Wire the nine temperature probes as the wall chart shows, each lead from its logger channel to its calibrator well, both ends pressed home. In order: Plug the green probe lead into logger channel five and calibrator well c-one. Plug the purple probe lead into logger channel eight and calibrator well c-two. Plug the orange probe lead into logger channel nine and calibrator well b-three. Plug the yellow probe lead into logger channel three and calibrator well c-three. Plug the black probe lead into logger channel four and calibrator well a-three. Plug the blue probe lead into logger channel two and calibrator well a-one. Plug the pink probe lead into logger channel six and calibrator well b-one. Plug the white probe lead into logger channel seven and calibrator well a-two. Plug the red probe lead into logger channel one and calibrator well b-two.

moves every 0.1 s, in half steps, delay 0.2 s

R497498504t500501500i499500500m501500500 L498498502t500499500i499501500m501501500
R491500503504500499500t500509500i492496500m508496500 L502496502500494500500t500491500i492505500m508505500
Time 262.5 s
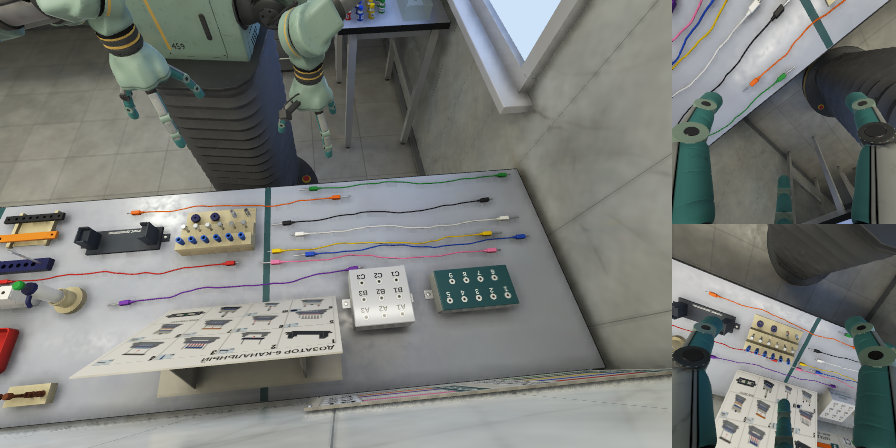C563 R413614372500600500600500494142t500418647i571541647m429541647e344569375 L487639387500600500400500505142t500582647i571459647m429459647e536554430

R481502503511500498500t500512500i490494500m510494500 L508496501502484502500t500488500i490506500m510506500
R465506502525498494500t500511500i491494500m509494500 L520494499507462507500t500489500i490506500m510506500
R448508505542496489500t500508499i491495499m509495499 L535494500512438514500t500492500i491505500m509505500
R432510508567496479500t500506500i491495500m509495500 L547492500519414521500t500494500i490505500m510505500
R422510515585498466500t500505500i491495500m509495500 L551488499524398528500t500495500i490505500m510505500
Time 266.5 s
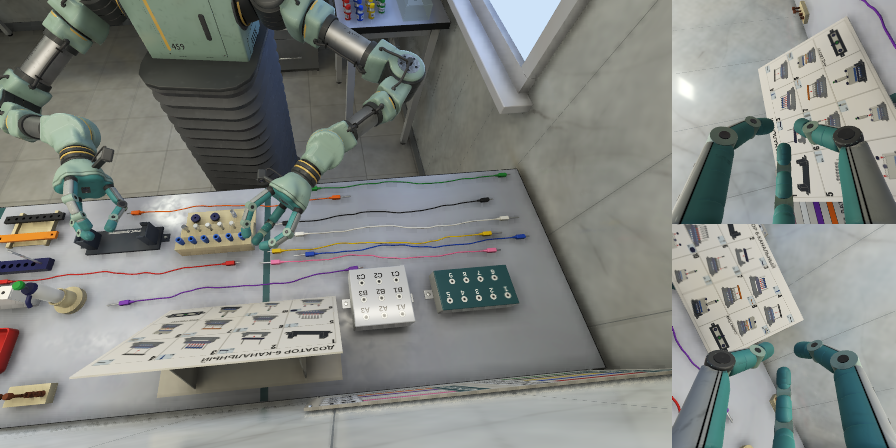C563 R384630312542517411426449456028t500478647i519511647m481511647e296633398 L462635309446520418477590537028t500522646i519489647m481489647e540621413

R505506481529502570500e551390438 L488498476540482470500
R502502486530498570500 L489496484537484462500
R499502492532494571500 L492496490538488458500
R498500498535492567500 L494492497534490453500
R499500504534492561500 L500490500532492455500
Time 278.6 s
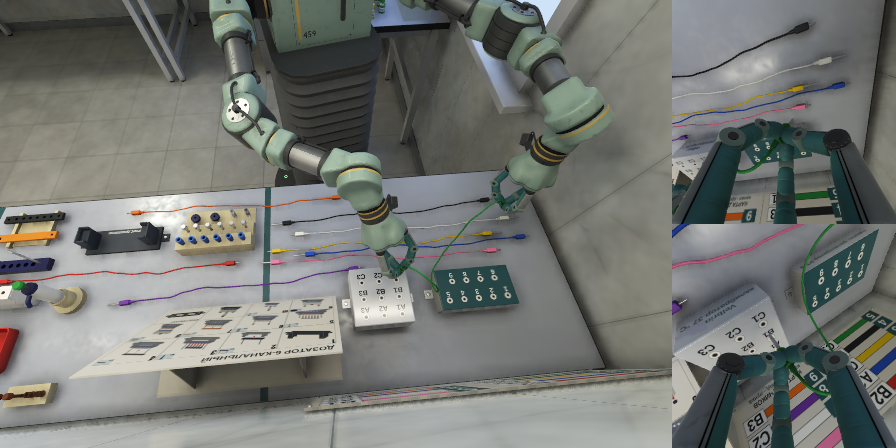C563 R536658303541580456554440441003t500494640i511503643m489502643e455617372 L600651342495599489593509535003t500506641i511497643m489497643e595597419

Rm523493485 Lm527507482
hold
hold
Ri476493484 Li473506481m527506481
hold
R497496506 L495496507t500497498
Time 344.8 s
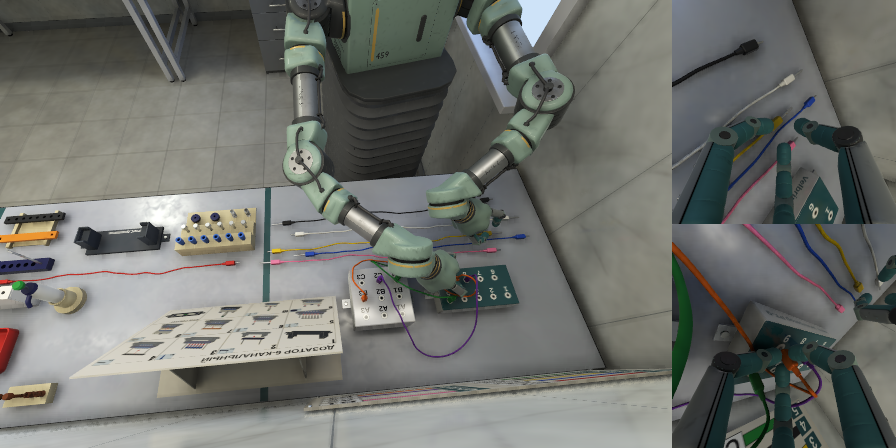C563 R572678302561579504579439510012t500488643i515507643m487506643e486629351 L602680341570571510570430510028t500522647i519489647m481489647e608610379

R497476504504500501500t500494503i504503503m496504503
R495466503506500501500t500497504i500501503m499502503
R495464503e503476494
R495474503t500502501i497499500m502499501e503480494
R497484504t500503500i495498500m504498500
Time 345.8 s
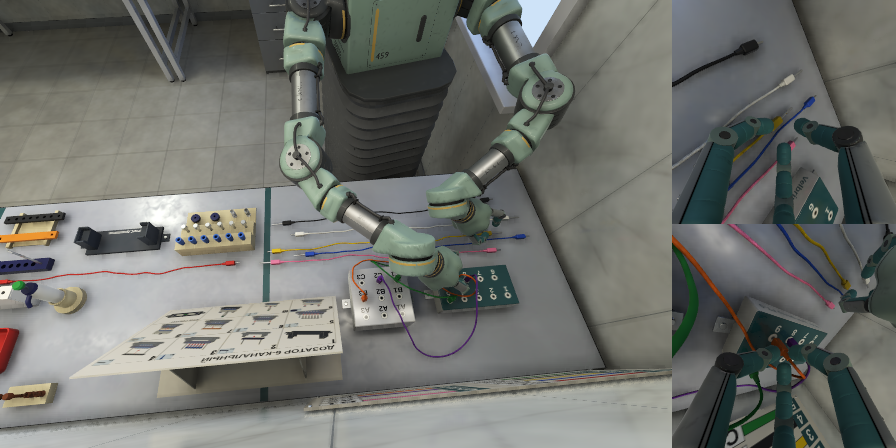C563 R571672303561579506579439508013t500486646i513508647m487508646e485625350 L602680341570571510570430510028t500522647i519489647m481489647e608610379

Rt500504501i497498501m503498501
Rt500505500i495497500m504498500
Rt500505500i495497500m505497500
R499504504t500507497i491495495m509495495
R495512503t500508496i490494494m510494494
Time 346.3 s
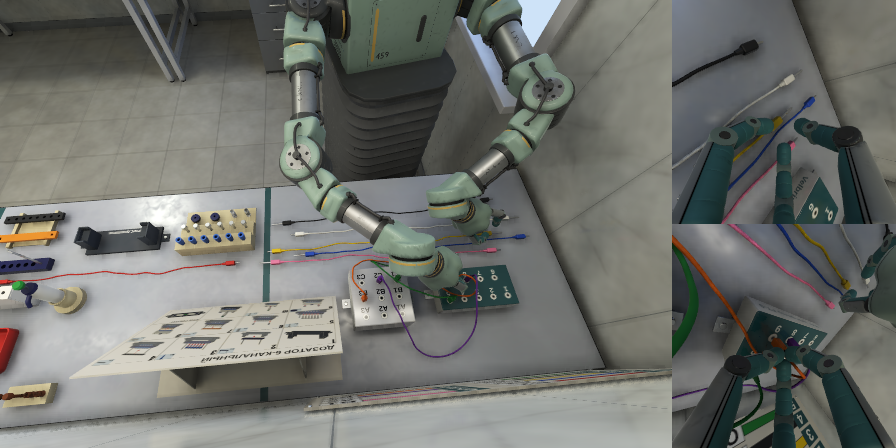C563 R571672303561579506579439508002t500493647i509505648m491505647e485625350 L602680341570571510570430510028t500522647i519489647m481489647e608610379

R495522503t500508496i489494494m510494494
R498522502t500508496i490494494m510494495
R498528502t500508496i489492494m511493494
R500536502t500508496i488491493m513492493
R500542502t500509495i487489491m514490491
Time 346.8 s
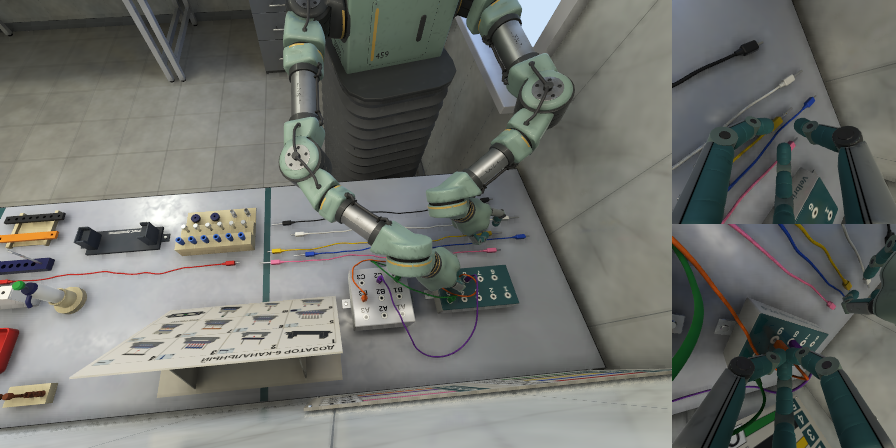C563 R570673303562579506578438508000t500496647i506506648m493505648e485626350 L602680341570571510570430510028t500522647i519489647m481489647e608610379

R499548504t500509495i485488491m515489491
R499554504t500502499i493492496m506494496 L502500498
R501560504m506493496
R504554503t500504498i489490494m509491494
hold
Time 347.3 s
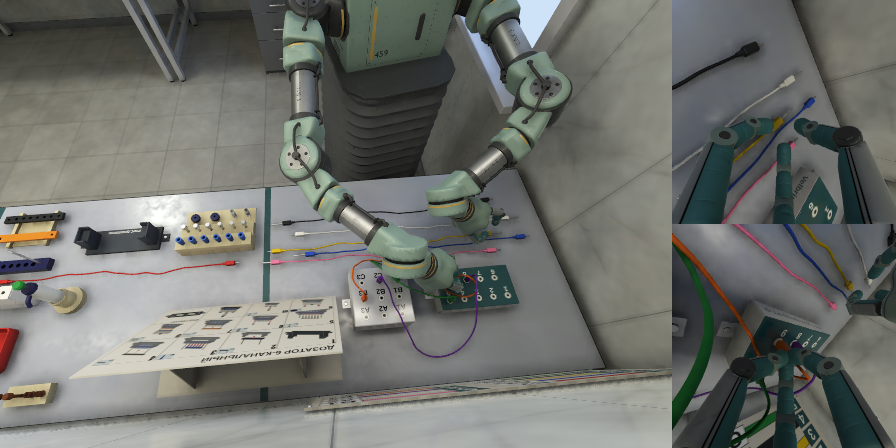C563 R569675302563577506577437508000t500498646i508508648m493508648e485628351 L601680341570571510570430510028t500522647i519489647m481489647e608611379

hold
hold
R503520505499500504500t500502499i487489494m510490495 L505488497
R499492504500500502500t500496500i493492495m504494496 L502470498
R497478504t500486501i503498497m495499498 L502448498500500498500
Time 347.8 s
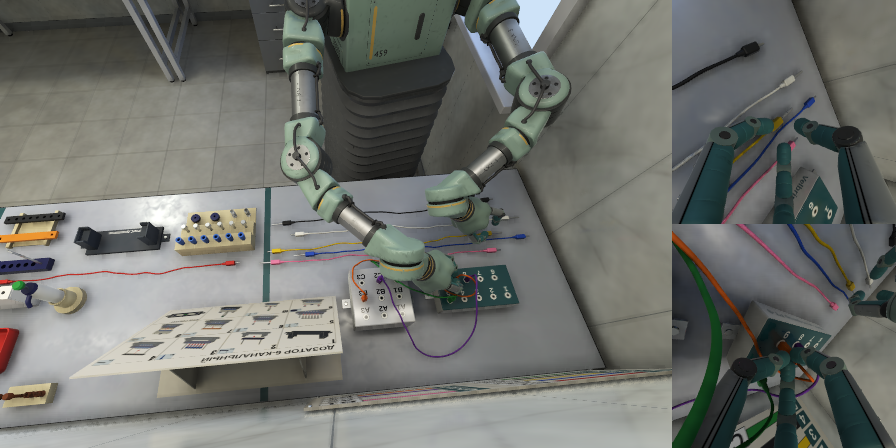C563 R569675302564577506576436508002t500499645i510511649m493510648e486628351 L601680341570571509570430510028t500522647i519489647m481489647e608611379

R493468505500500502500t500481501i510502498m489502499 L500432502
R482452511t500484501i511504499 L497424506
R469438517498500502500 L497426508500500500500
R448428521498500512500t500496500 L497440506
R431428525498500522500i501500500m498501500 L500458502
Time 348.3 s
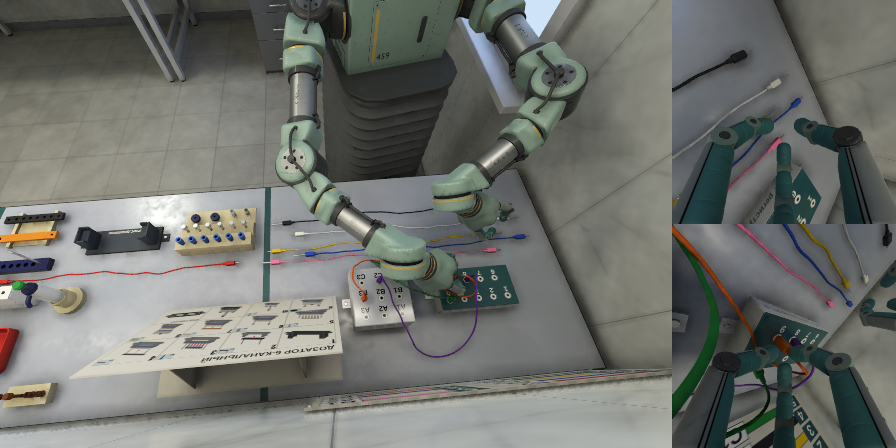C563 R568671302564577506576436508020t500482646i515510646m485509646e482627350 L602670340570570510570429510028t500522647i519489647m481489647e608601379

R407436531497500540500 L500478502
R389448534494502556500e451404491
R374462537495502566500
R365478540494502570500
R363494539496500570500
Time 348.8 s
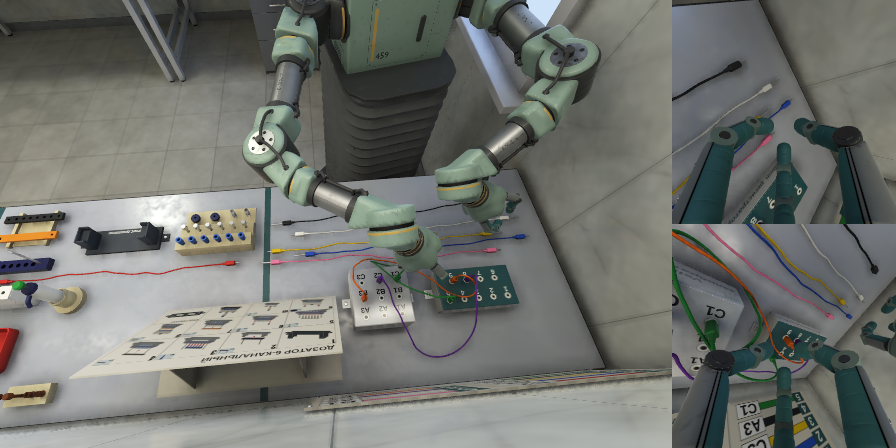C563 R551658308547588504588453509028t500478646i519511646m481511647e468613349 L601661340570570510570429510028t500522647i519489647m481489647e608593379

R363506539496500572500 L502498502
R366516538496500572500
R368526538494500572500
R370534538494500572500
R370540538496502570500
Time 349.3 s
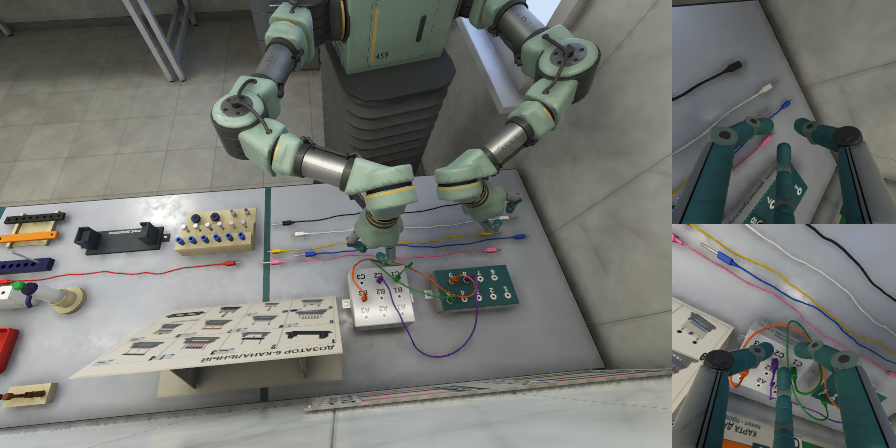C563 R519657316495600499599505509028t500478646i519511646m481511647e460596350 L601661340570570510570429510028t500522647i519489647m481489647e608593379

R372546537496502570500
R375552533494502568500
R387556529496500558500
R400556525497500542500
R419552521498500524500
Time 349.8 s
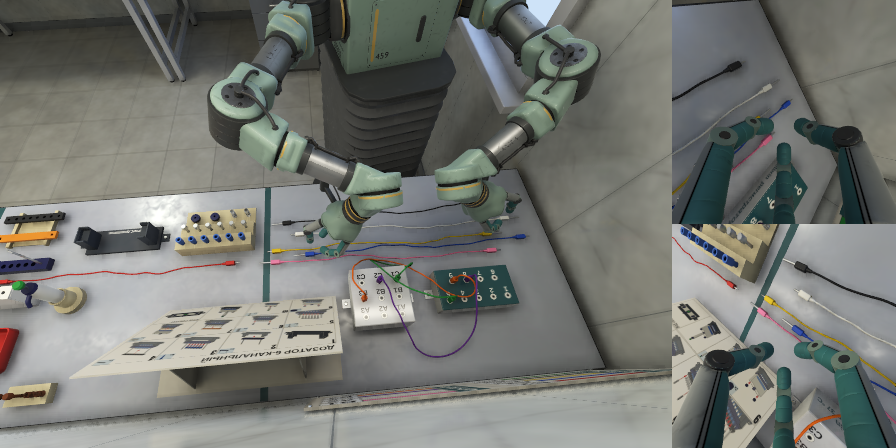C563 R488666323445583495583555507028t500478646i519511646m481511647e459592350 L601661340570570510570429510028t500522647i519489647m481489647e608594379

R436548515e468548507
R458538511e472544507 Le500516498
R474528508
R489516504
hold
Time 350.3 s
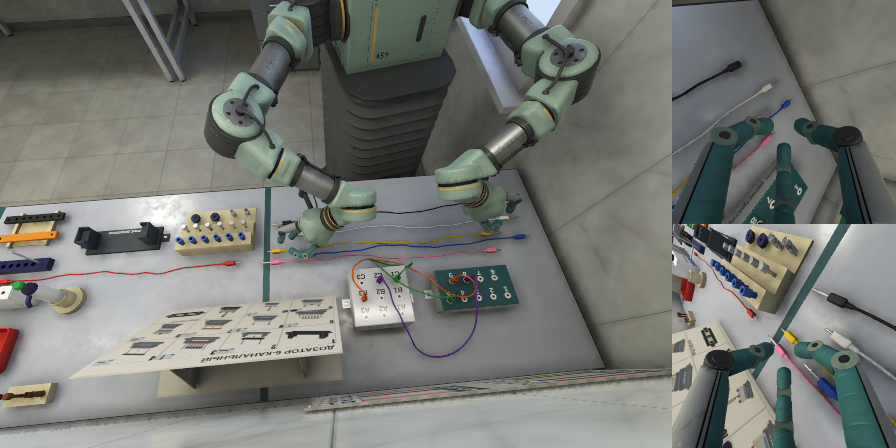C563 R470678327430571494571571506028t500478646i519511646m481511647e454600351 L601661340570570510570429510028t500522647i519489647m481489647e608594379

hold
hold
hold
L497502504
L497510504
L495536503
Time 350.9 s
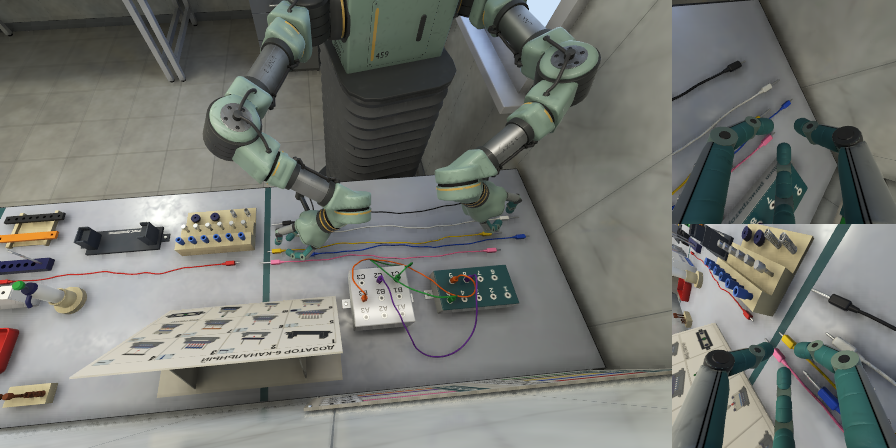C563 R468680327430571494571571506028t500478646i519511646m481511647e453602352 L601662340570570510570429510028t500522647i519489647m481489647e609595379

L496560501
L498576502
L502574502
L505558505
L507540505
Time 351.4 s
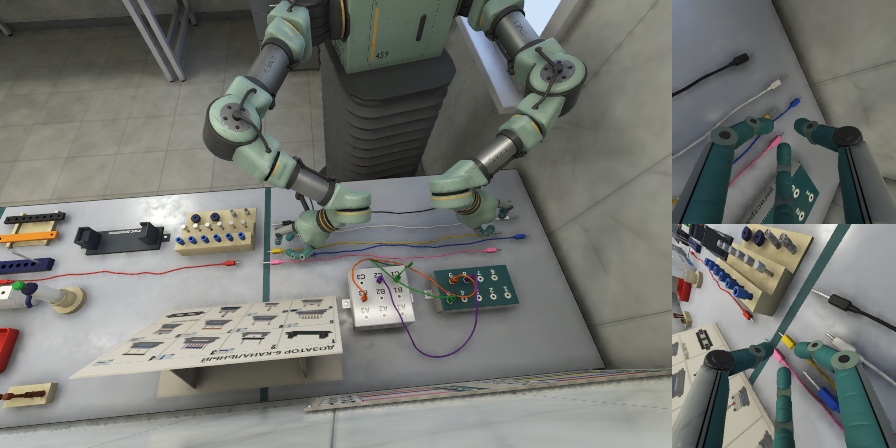C563 R468680327430571494571570506028t500478646i519511646m481511647e453602352 L600671340570570510570429510028t500522647i519489647m481489647e607602379

L507520505
hold
hold
hold
R493500503500492500500
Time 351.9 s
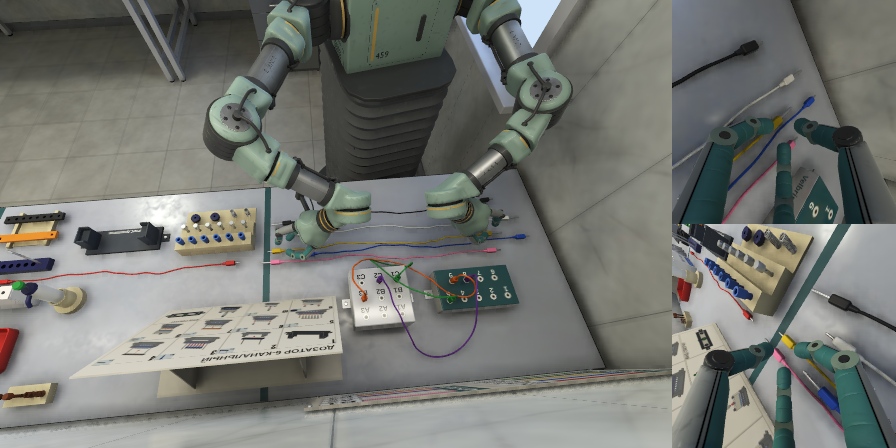C563 R468680327430571494571570506028t500478646i519511646m481511647e453602352 L601680341570570510570429510028t500522647i519489647m481489647e607610379

R487502504500484500500 L502498502
R481506505502474500500 L510506504500502502500
R479508504500470502500 L517516505
R475516504500472502500 L523526506
R475522502500480502500 L523532506
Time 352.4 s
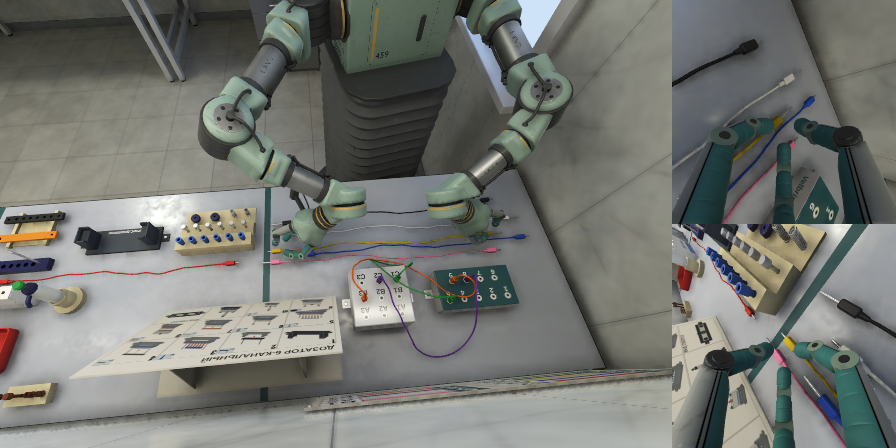C563 R466681327431571487570570514028t500478646i519511646m481511647e450603353 L602681340570571510570429509028t500522647i519489647m481489647e607610379

R478524500500490500500 L520528503
R484520499 L513522504
R491512505500508500500 L507510507
R496504510500516500500 L502502513
R501498516500524500500 L499500518
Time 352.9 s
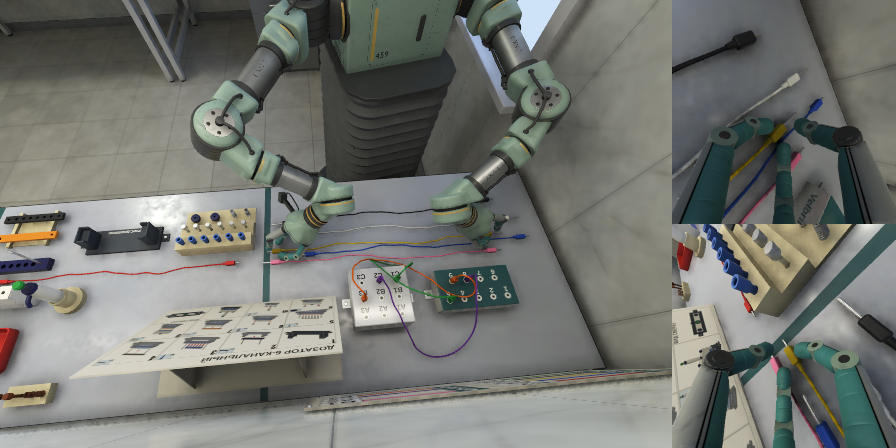C563 R461687327432571479567571521028t500478646i519511646m481511647e443608356 L606687341570571509570429509028t500522647i519489647m481489647e611616381

R501498518500526500500 L499500520e508508503
R502504514500524500500 L499502516
R500510510500518500500 L498506510
R501512504500512500500 L499508504
R500510502t500503500i497498500m503498500 L500508502t500499500i499501500m501501500
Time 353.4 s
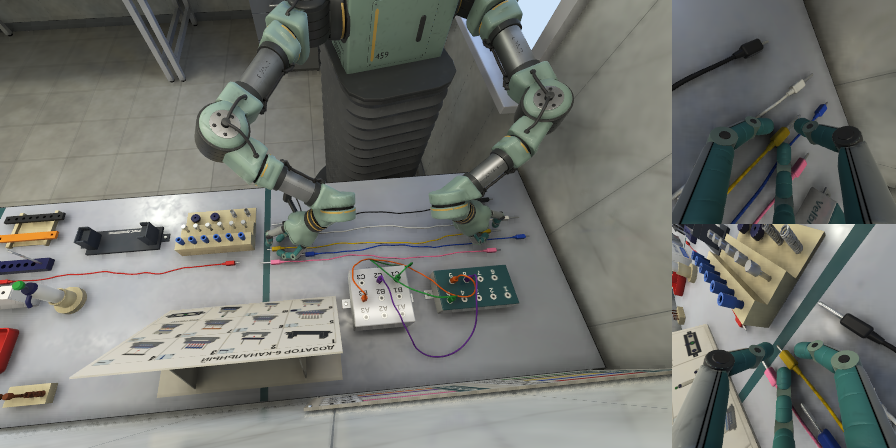C563 R461688330430571491570571510028t500478646i519511646m481511647e446608355 L606688344570571509570430509028t500522647i519489647m481489647e612616381

R500508500t500505498i494497497m507497497 L502508500t500493498i492504497m508504497
R500506498t500512495i486493493m515493493 Lt500487494i484507492m516507492
Rt500518491i479489487m522489487 L502504500t500481490i477511486m523511486
Rt500519490i477488485m523488485 Lt500481489i476512484m524512484
Rt500512493 L502498502t500487493
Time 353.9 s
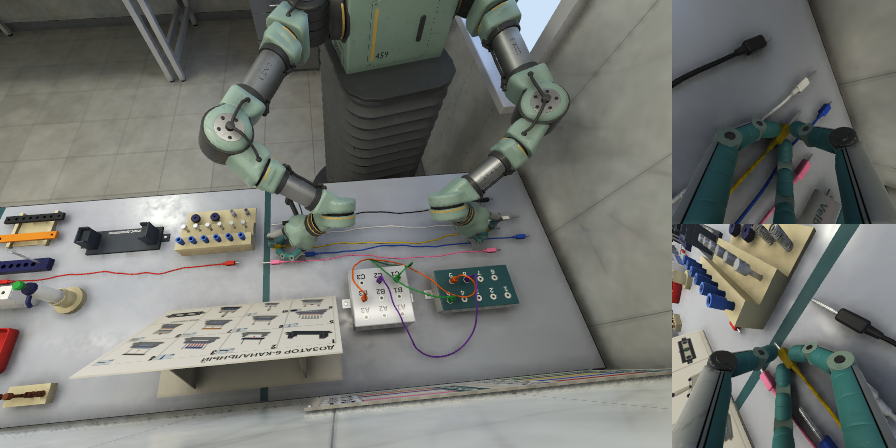C563 R460690329430571494570571507011t500486643i512506643m488505643e447609354 L606690344570571509570430509010t500513644i512495643m488495643e612618382

R501494504t500509495i478492486m522492486 L502496502
R506486503t500508496 L500490502
R510474502i477492486 L496480501t500491495m522509485
R520456499m522492485 L492462501
R531440499i477492485 L489446502
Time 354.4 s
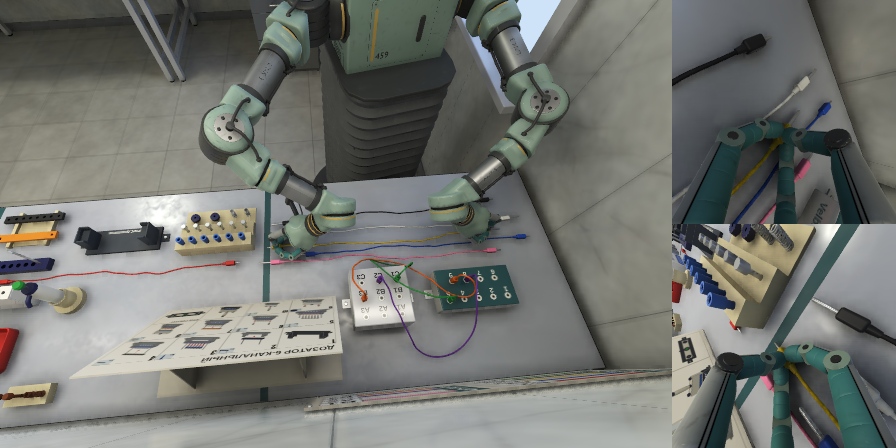C563 R461689329429571494570571507003t500494640i512502642m489502642e447609354 L606690343570571509570429509003t500505640i511497643m489497643e612618382

R550424494499500494500m523493485 L489428502
R560420492498502489500t500507496 L489420502
R548440494i477493484 L493438503i477508485
Ri476493484m523493484 Lt500496498i478507486
Li479506486m522505486
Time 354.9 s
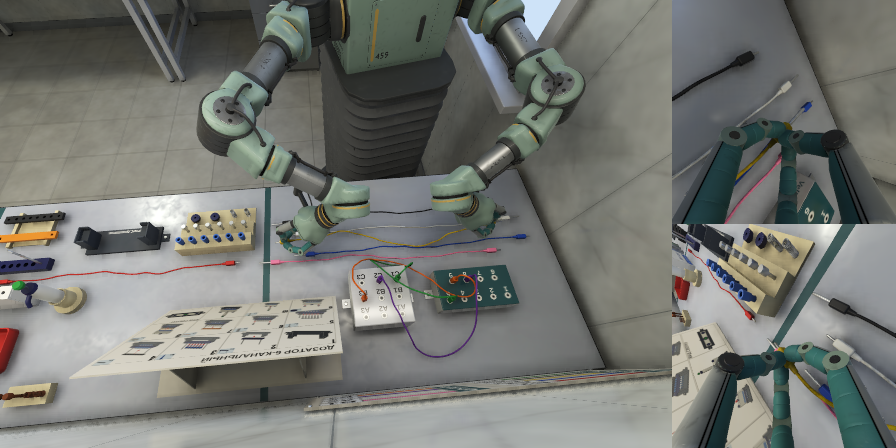C563 R470676328433573493573568506003t500494640i511502643m489502643e451599352 L603676343570571509570430509000t500501638i510500642m489501642e612607380

Rt500506497
Rm524493484
R502496502
Rm524494484
Ri475494484 Lt500498498i480506487m521504487
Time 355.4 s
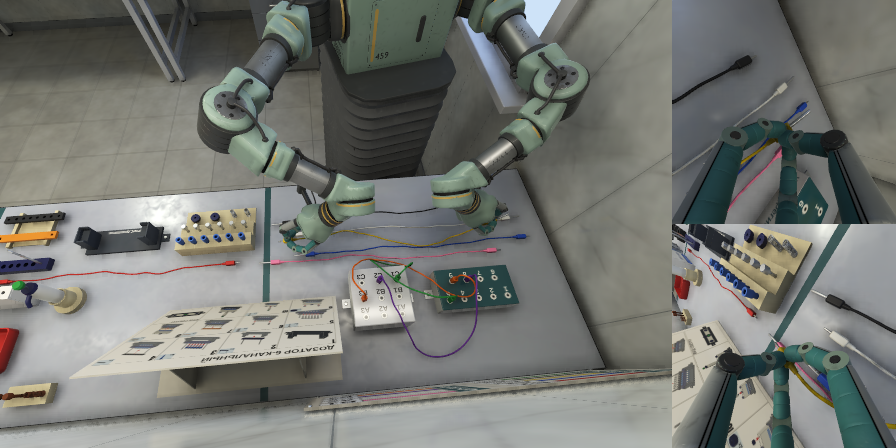C563 R471674327433574494574567506003t500494640i511503643m489502643e453596352 L603675343570571509570430509000t500501638i510500642m489501642e611604380

Lt500504502i487501494m513500494
Lt500509505i495497499m506496499
Rt500505497i475494483 Lt500515507i503492503m498491503
hold
Rm525494483 Lt500508506i500495503m499494503
